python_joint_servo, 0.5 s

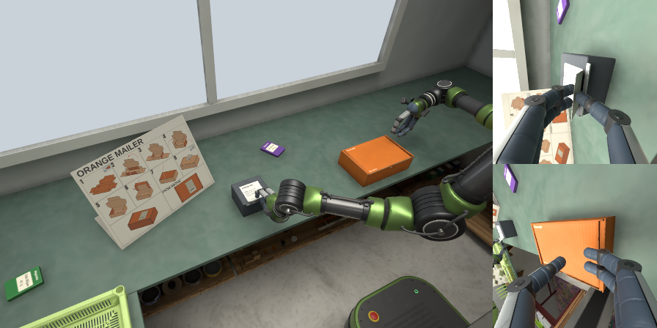R joints 10 20 64 75 -99 81, 575 -120 940, 0 59 -81, 1 -81 -59, 26, tips 0 -22 145, 12 21 146, -12 21 146. L joints 49 7 81 15 -76 -51, 519 545 902, 86 0 -50, -50 -1 -86, 1, tips 0 10 146, 12 -7 147, -12 -10 147. Torso joints 747. Base. Camera -58 877 1685, 66 -31 -68, -43 -90 0
right.servo_j([0.177, 0.349, 1.125, 1.310, -1.724, 1.422])
right.gripper.move(0.026)
right.move_thumb(0.000, -0.022, 0.145)
right.move_index(0.012, 0.021, 0.146)
right.move_middle(-0.012, 0.021, 0.146)
left.servo_j([0.859, 0.129, 1.419, 0.269, -1.325, -0.888])
left.gripper.move(0.001)
left.move_thumb(0.000, 0.010, 0.146)
left.move_index(0.012, -0.007, 0.147)
left.move_middle(-0.012, -0.010, 0.147)
torso.move(0.747)
base.move(0.000, 0.000, 0.000)

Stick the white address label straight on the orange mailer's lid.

right.gripper.move(0.027)
right.move_thumb(0.000, -0.023, 0.145)
right.move_index(0.012, 0.022, 0.146)
left.servo_j([0.865, 0.125, 1.407, 0.272, -1.311, -0.899])
left.gripper.move(0.000)
left.move_thumb(0.000, -0.021, 0.125)
left.move_index(0.012, 0.019, 0.132)
left.move_middle(-0.012, 0.015, 0.133)
